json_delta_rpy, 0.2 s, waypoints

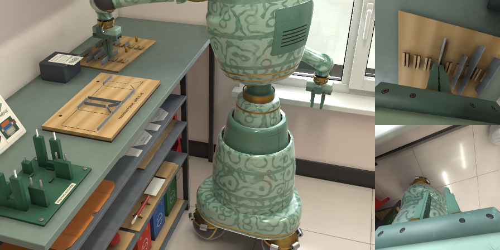R 3 -377 549, 1 1 -100, -87 -50 -1, 30. L 504 381 834, 1 0 -100, 86 51 1, 1. Base. Camera -1242 1246 1652, 69 -50 -52, -59 -80 -2

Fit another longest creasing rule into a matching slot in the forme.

{"right": {"rotation": {"roll": -0.1, "pitch": 0.3, "yaw": 0.4}}, "left": {"position": {"x": 0.3, "y": 0.1, "z": 2.5}, "rotation": {"roll": 0.1, "pitch": 0.1, "yaw": -0.9}, "grip": 0.00}, "base": {"forward": 0.2, "left": -0.2, "turn_left": 0.0}}
